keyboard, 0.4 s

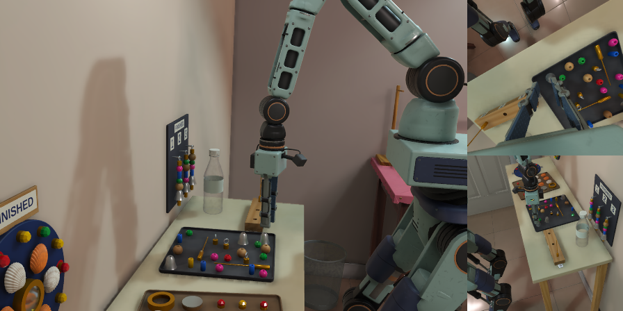R 105 428 1098, 0 100 0, -36 0 -93, 31. Base. Camera 499, 1 24 97, 100 -4 0

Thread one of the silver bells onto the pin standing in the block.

> a3 r1 s6 q16
